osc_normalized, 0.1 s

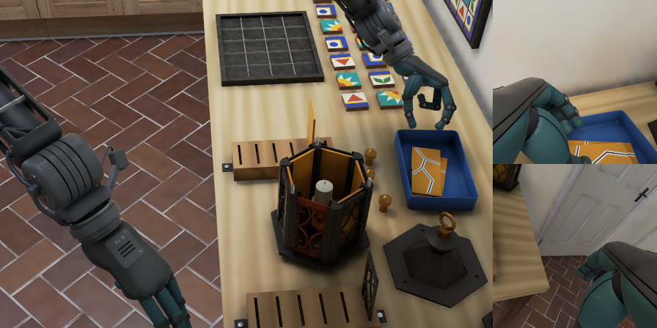R 265 -260 1005, 1 0 -100, 98 17 1, 96, tips 15 -12 123, 21 106 124, 4 106 125, -13 107 122. L 200 441 899, 46 -44 -77, -69 -72 0, 38, tips 15 -20 124, 24 -73 126, 7 -74 125, -10 -40 67. Base. Camera 733 -498 1752, -55 47 -69, 65 76 0

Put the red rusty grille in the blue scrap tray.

[0.000, 0.000, 0.000, 0.000, 0.000, 0.000, -1.00, 0.000, 0.000, 0.000, 0.000, 0.000, 0.000, 0.000, 0.000, 0.000, 0.000, 0.000, 0.000, 0.001, -0.005, 0.039, 0.011, 0.013, -0.105, 0.20, 0.000, 0.000, 0.000, 0.000, 0.000, 0.000, 0.000, 0.000, 0.000, 0.000, 0.000, 0.000, 0.000, 0.000, 0.000]
